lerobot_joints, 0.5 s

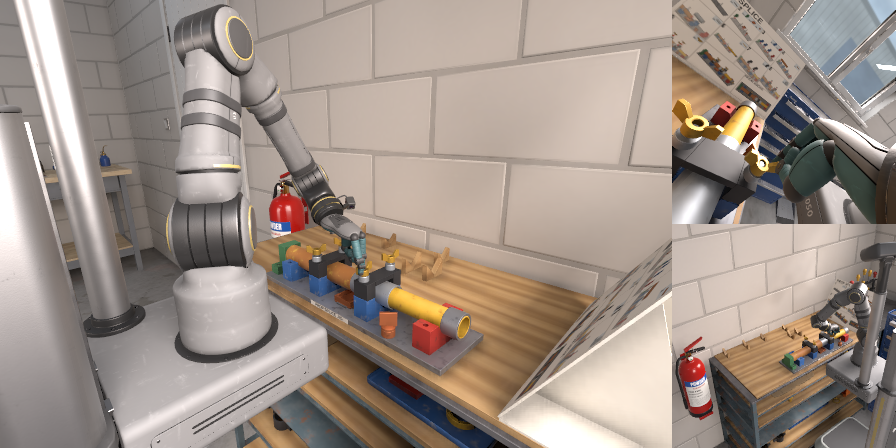R joints -55 12 -31 133 -37 75 152, 311 -30 137, 0 -28 -96, -26 -93 27, 0, tips 18 37 67, 15 40 104, 5 37 63. Torso joints 575. Base. Camera -129 -468 411, 63 72 -28, 74 -67 -4
{"j1.pos": -55.3, "j2.pos": 12.4, "j3.pos": -31.5, "j4.pos": 132.9, "j5.pos": -36.7, "j6.pos": 74.6, "j7.pos": 151.8, "grip.pos": 0, "thumb_x.pos": 18.0, "thumb_y.pos": 37.2, "thumb_z.pos": 67.4, "index_x.pos": 14.7, "index_y.pos": 40.1, "index_z.pos": 104.1, "middle_x.pos": 4.8, "middle_y.pos": 36.7, "middle_z.pos": 62.5, "t1.pos": 575.4, "forward.pos": 0.0, "left.pos": 0.0, "turn_left.pos": 0.0}

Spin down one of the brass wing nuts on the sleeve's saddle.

{"j1.pos": -52.9, "j2.pos": 19.9, "j3.pos": -30.6, "j4.pos": 124.1, "j5.pos": -33.9, "j6.pos": 74.5, "j7.pos": 147.7, "grip.pos": 0, "thumb_x.pos": 17.9, "thumb_y.pos": 37.4, "thumb_z.pos": 67.5, "index_x.pos": 13.4, "index_y.pos": 42.0, "index_z.pos": 105.4, "middle_x.pos": 4.8, "middle_y.pos": 36.7, "middle_z.pos": 62.4, "t1.pos": 575.3, "forward.pos": -0.3, "left.pos": 0.1, "turn_left.pos": 0.0}
